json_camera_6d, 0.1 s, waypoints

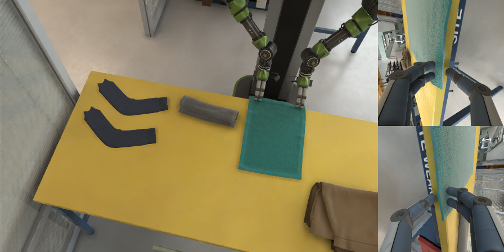R 343 -137 1796, -18 98 4, -14 2 -99, 17, tips 0 -17 146, 12 18 147, -12 17 147. L 536 -100 1769, -18 98 5, 14 -2 99, 18, tips 0 17 145, 12 -19 146, -12 -18 147. Base. Camera 2328, -3 -47 -88
{"right": {"position": [0.343, -0.137, 1.796], "rotation": [0.972, 0.187, -0.139, -0.144, 0.016, -0.989], "gripper": 0.017, "thumb": [0.000, -0.017, 0.146], "index": [0.012, 0.018, 0.147], "middle": [-0.012, 0.017, 0.147]}, "left": {"position": [0.536, -0.100, 1.769], "rotation": [-0.973, -0.186, 0.135, 0.141, -0.020, 0.990], "gripper": 0.018, "thumb": [0.000, 0.017, 0.145], "index": [0.012, -0.019, 0.146], "middle": [-0.012, -0.018, 0.147]}, "base": [0.000, 0.000, 0.000]}

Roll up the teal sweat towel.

{"right": {"position": [0.343, -0.138, 1.788], "rotation": [0.972, 0.189, -0.137, -0.144, 0.026, -0.989], "gripper": 0.002, "thumb": [0.000, -0.009, 0.146], "index": [0.012, 0.009, 0.147], "middle": [-0.012, 0.008, 0.147]}, "left": {"position": [0.535, -0.101, 1.761], "rotation": [-0.973, -0.183, 0.139, 0.146, -0.026, 0.989], "gripper": 0.003, "thumb": [0.000, 0.009, 0.145], "index": [0.012, -0.011, 0.147], "middle": [-0.012, -0.010, 0.147]}, "base": [0.000, 0.001, 0.000]}
